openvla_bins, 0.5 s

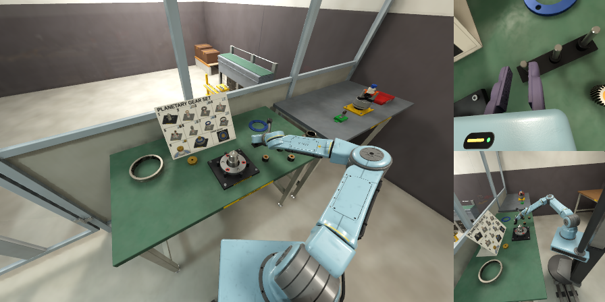R 204 -86 898, -14 -19 97, 98 -13 12, 25. Base. Head 2 46. Camera 672, 0 -70 -72

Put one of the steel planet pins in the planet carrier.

124 137 152 128 127 129 62 128 128 128 128 128
